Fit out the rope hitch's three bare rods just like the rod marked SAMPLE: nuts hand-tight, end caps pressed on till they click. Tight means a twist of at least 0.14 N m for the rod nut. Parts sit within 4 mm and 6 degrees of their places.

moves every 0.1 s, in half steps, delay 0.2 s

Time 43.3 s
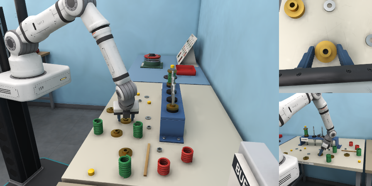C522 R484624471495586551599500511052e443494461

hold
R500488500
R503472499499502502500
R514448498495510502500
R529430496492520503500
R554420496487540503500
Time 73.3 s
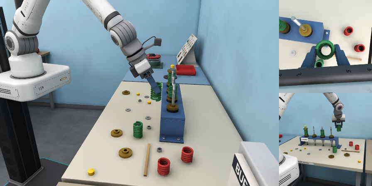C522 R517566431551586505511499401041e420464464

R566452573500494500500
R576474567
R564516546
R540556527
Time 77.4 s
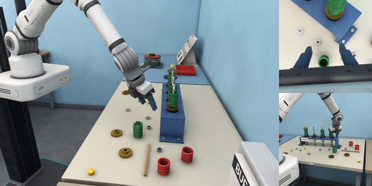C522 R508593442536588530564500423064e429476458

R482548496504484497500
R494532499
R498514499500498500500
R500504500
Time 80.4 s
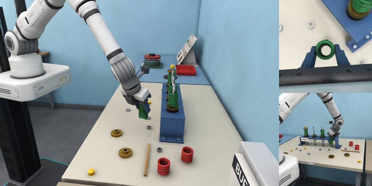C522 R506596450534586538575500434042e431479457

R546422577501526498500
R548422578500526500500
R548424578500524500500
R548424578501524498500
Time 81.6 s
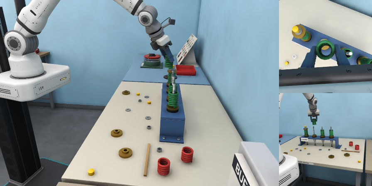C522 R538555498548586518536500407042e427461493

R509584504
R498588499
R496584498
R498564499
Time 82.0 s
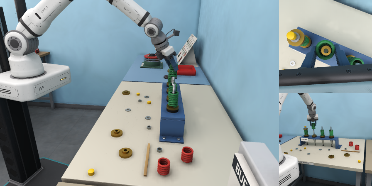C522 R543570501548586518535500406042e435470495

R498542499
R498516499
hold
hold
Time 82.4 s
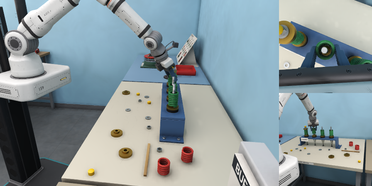C522 R543582501548586518535500406042e440476495

R497504501
R497510501
R497514501
R500510500
hold
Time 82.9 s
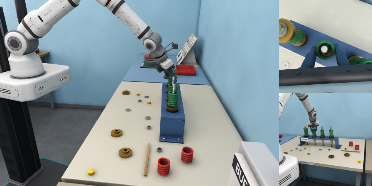C522 R543584501548586518535500406042e441477495

R500500500
hold
hold
R498500499499500502514
R498498499499500502513
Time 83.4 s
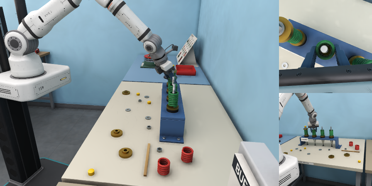C522 R543586501548586518535500406042e442478495

R500498500500500500500
hold
hold
hold
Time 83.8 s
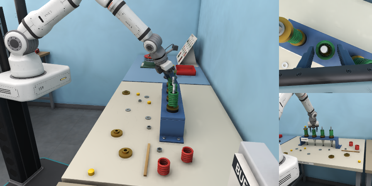C522 R543585501548586518535500406055e442478495

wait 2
R490492497
R479482494
R462462487500502500500
R444450487499504497518
R425452503496516494500
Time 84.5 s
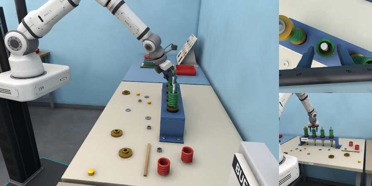C522 R541584501548586518535500406055e440476495

R414468524496530489500
R419494549494540486500
R432518564493546483500
R439534572491550482500
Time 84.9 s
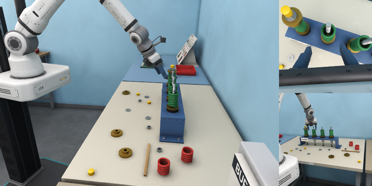C522 R527575501554584512525498403071e429463497

R436538575491552482500
R435536577490552479500
R436536578490552479500
R438536579490552479500
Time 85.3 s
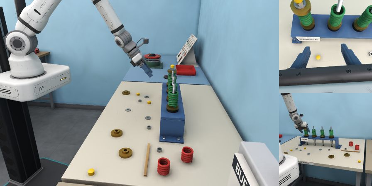C522 R514580515563576487490492401073e424460512

R436536578490554479500
R436534578490554479500
R436536580492554480500
R437538580492552480500
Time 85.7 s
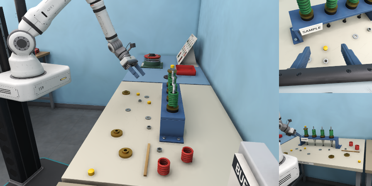C522 R501588531564565459453490412073e425468535

R436544580492552480500
R442558572492548480500
R450574560493540483500
R466584541496528491500
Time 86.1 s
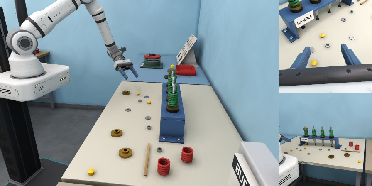C522 R488596548552554433423495436073e424483557

R481582524498516495500
R494562508
R497540501
R500518500500500500500
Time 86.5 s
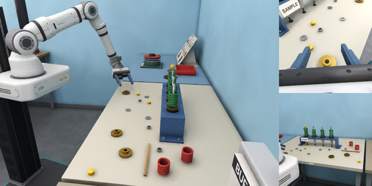C522 R480612557540547421411500455073e425504569

hold
hold
hold
R500512500
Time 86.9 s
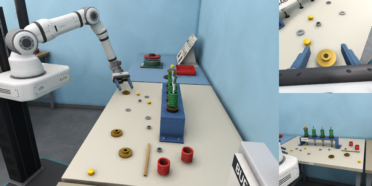C522 R480617557539547421410500455073e426509571

R500524500500500500489
R500532500
R500528500
R500518500
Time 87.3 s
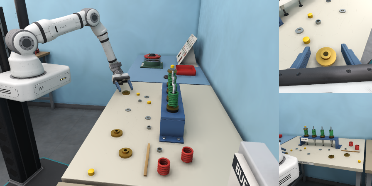C522 R480620557539547421410500455073e426511571

hold
hold
R500500500500500500475
hold
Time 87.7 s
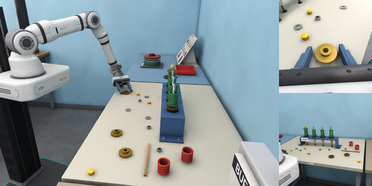C522 R480623557539547421410500455062e427514572

hold
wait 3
R500486500
R504472497499498502500
R516450481490492506500
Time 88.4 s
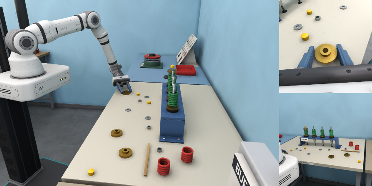C522 R480623557539547421410500455052e427514572

R532436462480486513500
R552434441467478521500
R566440426455472527500
R573446416448468532500
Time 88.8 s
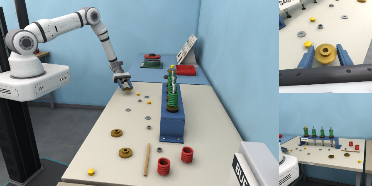C522 R483615554542543420413493451052e427508569

R573446416445468535500
R572446415442470536500
R570444414437472536500
R567442415433474540500
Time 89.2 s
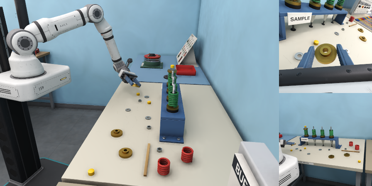C522 R497603538551526418430457443052e434505560

R565442414428476542500
R564440416423476542500
R561440414418478544500
R555438416411480545500
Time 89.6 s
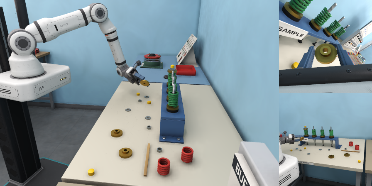C522 R511592520562504422457418462052e442504548

R548440417406484545500
R538446423401488542500
R528450427400490539500
R516456432398492534500
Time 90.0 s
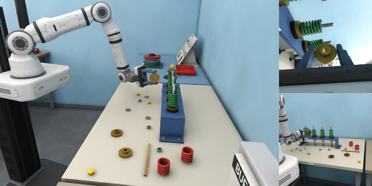C522 R523580503575482436489402515052e450503531

R504458435398496529500
R488462438394498523500
R481466444397500518500
R498472450412502510500
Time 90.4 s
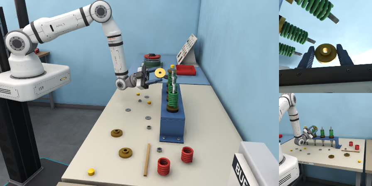C522 R527570489584464460508436576052e454502510

R525480459433502504500
R537490476460502500500
R531496487484500501500
R517498497
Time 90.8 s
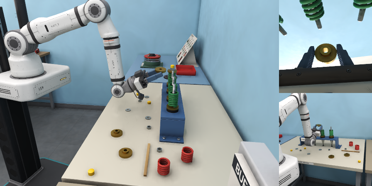C522 R527565479588454485513493599052e454501490

hold
R500498500
hold
R502498501
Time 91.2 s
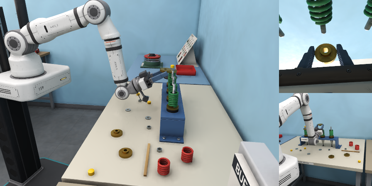C522 R532564477588454489513500599052e454502487

R512500499
R524502496
R541506494
R549512491498500499500
R537518494
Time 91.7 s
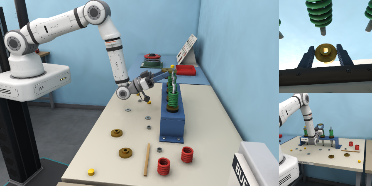C522 R534564477588454489513500599052e454503487

R515522496
R503518499
R500512500
R500506500
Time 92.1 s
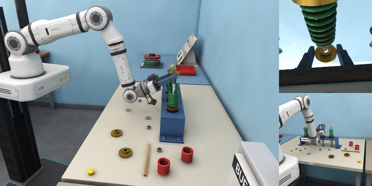C522 R541568476588453489513501599052e456509487

hold
hold
R500512500
R500524500
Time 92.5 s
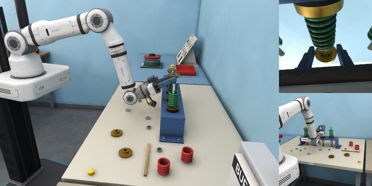C522 R541570476588454489513501599052e456511487

R500536500
R500538500
R500530500
R500522500
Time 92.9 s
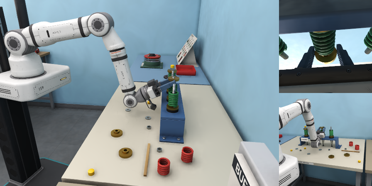C522 R542575476588453489513501599052e457515487

hold
hold
hold
R500500500500500500514
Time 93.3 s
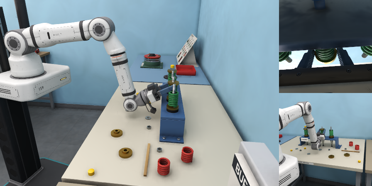C522 R542579476588453489513501599052e458519486

R500500500500500500513
hold
hold
hold
hold
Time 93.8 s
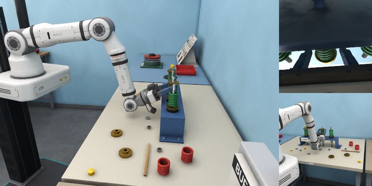C522 R542579476588453489513501599065e458519486

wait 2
R490492502
R479484503
R460468500502500501500
R446458491509502500508
R448452456530510499500
R460458419553516497500
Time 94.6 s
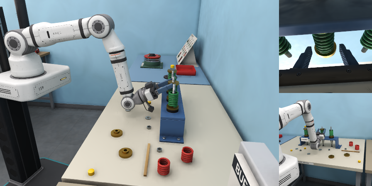C522 R537576476588454489513501599065e457515486

R467468392569520492500
R468480381574524486500
R462486380578526479500
R454490383579528472500
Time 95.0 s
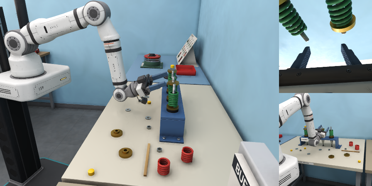C522 R528568462585459467521470593073e454502485

R443498386580530462500
R437506390578534452500
R432516399575538444500
R430524407573540438500
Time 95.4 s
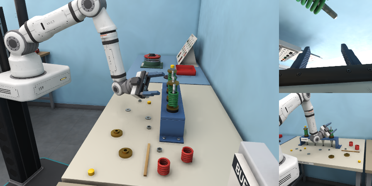C522 R519566438570472434524423558073e450494483

R429536418567540433500
R433544428561542428500
R439554443554544424500
R445560453550546422500
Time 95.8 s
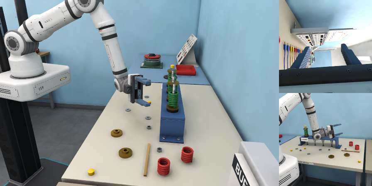C522 R506571419541489409494401509073e448491480

R450570462545548420500
R456574471538550419500
R464576482532552418500
R470578489530552419500
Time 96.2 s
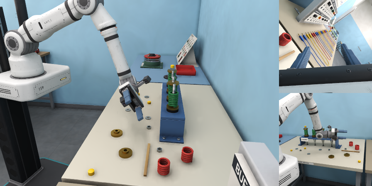C522 R494583409510510401442420486073e448494477

R475580496525554419500
R481584502521556421500
R490584506516546437500
R495582506511534456500
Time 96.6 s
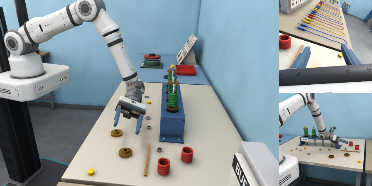C522 R488599406486532406405468503073e450500474

R496564504506518479500
R496540503
R497518501501500498500
hold
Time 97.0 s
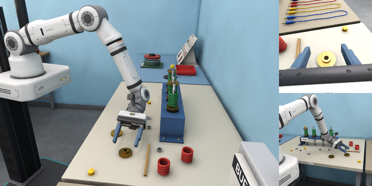C522 R486615407476546415404499527073e453509472

hold
hold
R501510498
R501522498500500500489
R501530498
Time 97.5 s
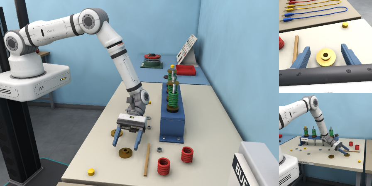C522 R486617407476547415404500527073e453511472

R501526498
R501516498
R500506500
hold
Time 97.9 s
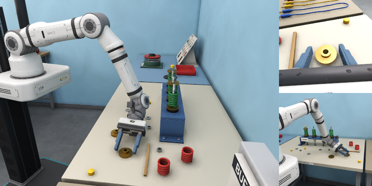C522 R486622407476547415404500527062e454515471

R499500502500500500475
hold
hold
hold
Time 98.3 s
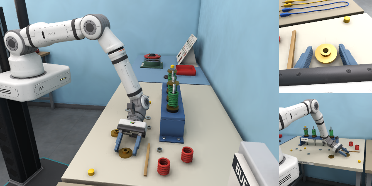C522 R486623407476547415404500527059e454516471

hold
hold
R500486500
R502472496500496504500
R506444487496486518500
